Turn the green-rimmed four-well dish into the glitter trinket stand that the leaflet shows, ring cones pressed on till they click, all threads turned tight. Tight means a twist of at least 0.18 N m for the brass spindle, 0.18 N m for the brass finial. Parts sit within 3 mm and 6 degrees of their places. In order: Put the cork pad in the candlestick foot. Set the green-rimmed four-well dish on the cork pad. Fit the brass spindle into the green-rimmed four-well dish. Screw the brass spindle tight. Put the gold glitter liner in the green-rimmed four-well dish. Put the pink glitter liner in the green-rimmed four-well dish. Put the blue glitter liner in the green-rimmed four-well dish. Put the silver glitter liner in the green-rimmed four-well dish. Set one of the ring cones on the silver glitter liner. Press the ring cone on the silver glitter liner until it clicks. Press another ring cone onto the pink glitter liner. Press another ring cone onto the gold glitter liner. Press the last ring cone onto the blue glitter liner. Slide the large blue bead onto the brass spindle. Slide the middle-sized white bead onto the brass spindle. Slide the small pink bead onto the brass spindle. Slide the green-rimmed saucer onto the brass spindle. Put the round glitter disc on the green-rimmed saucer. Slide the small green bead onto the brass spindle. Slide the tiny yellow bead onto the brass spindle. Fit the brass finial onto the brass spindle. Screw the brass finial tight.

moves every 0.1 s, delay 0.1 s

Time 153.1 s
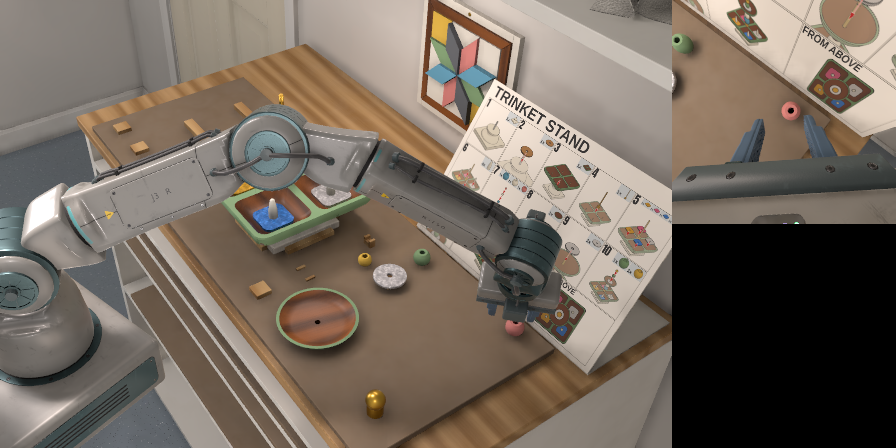C540 R569729464511591540596501473047e482648461

hold
R499500500
hold
R500501501
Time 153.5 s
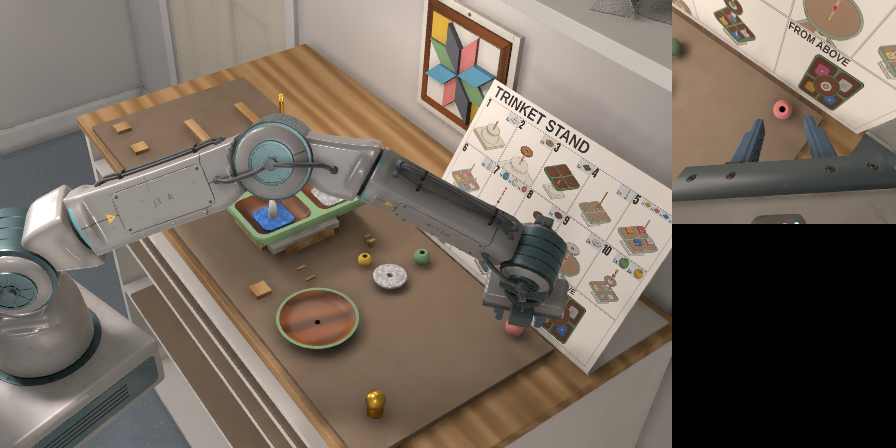C540 R571729463512591540596500471047e483650460

R500505503
R500512506499499500500
R501520509
R502523511
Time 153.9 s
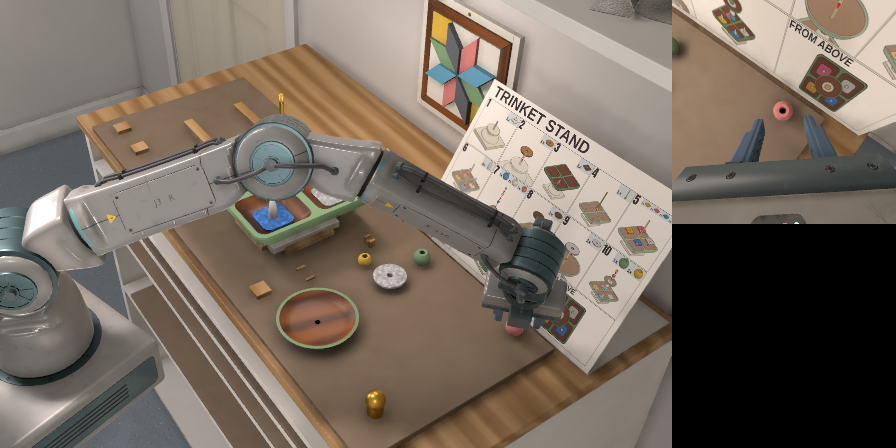C540 R571732464512591540596500471047e483651460

R502520510
R502514507
R501510505
R501507503
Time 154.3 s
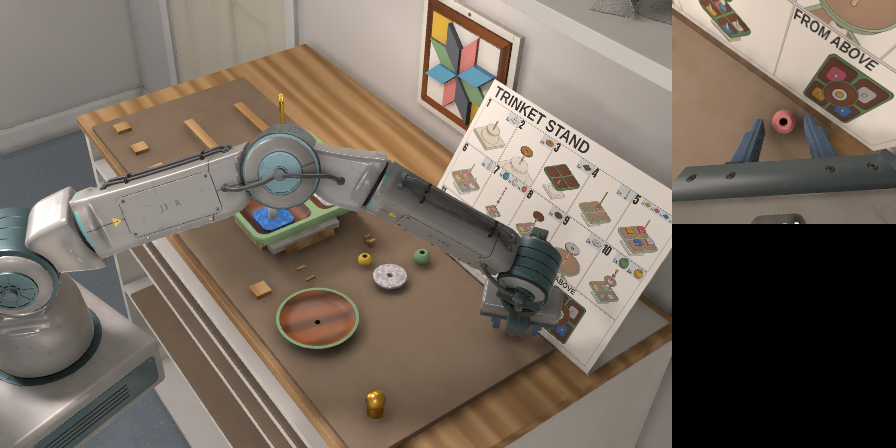C540 R572740468512591540596500472047e484655462

hold
R500501500
hold
R500500500500501500460
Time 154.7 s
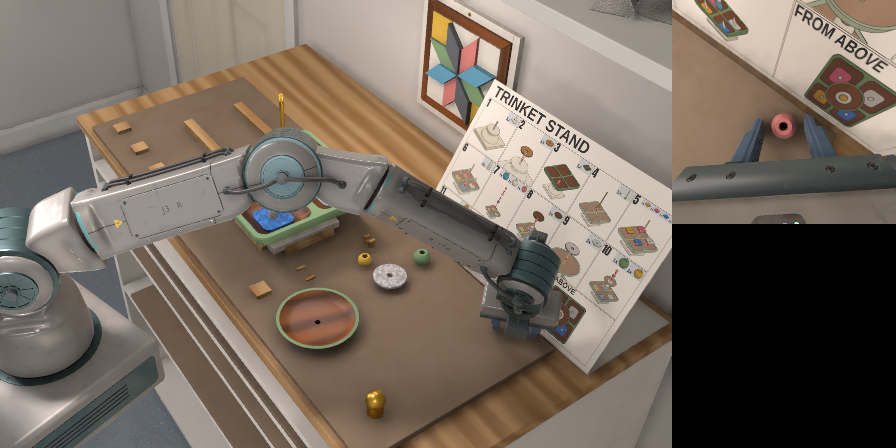C540 R572741469512591540596500472047e485657462

R500500500500501500460
R500500500500500500460
hold
R499495500
R497486501
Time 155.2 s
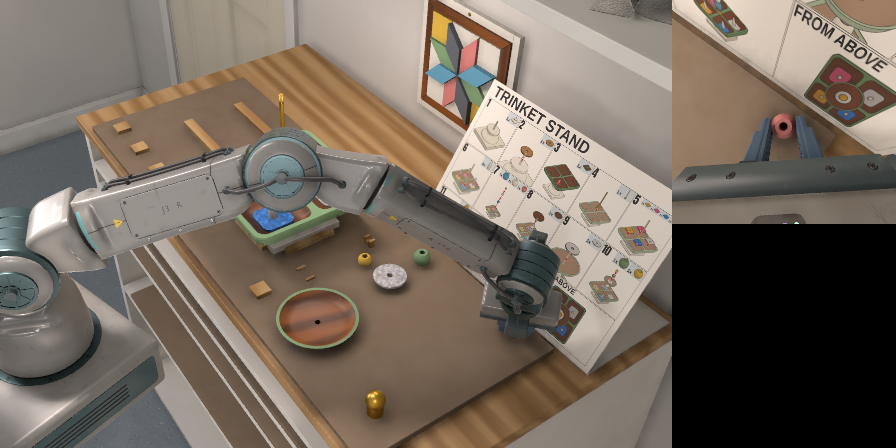C540 R572741469512591540596500472028e485657462

R491475506500498500500e492481509
R481466513500493500500
R470461520500489500500
R463459523500486500500
